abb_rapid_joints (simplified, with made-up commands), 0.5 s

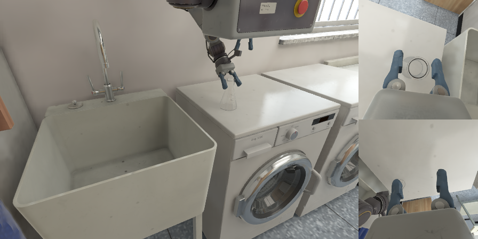R joints 127 41 46 128 60 -11 -10, 310 -216 1069, 0 0 -100, 0 -100 0, 72. L joints 97 -18 41 95 15 -43 35, 142 -41 961, -71 -5 -71, -7 100 0, 59. Torso joints 626. Camera -519 464 1244, 81 -32 -49, -38 -93 -2
T_ROB_R: MoveAbsJ [127.3,41.1,46.2,128.3,60.1,-11.3,-10.5], v10, fine, tool0;
T_ROB_R: g_MoveTo 72.0;
T_ROB_L: MoveAbsJ [97.3,-17.6,41.0,94.5,14.8,-43.3,34.7], v10, fine, tool0;
T_ROB_L: g_MoveTo 59.4;
Set_torso [625.8];

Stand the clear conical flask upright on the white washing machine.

T_ROB_R: MoveAbsJ [127.3,41.0,46.2,128.2,60.0,-11.3,-10.5], v10, fine, tool0;
T_ROB_L: MoveAbsJ [105.9,-13.5,47.6,102.0,15.7,-45.4,38.9], v80, fine, tool0;
T_ROB_L: g_MoveTo 72.0;
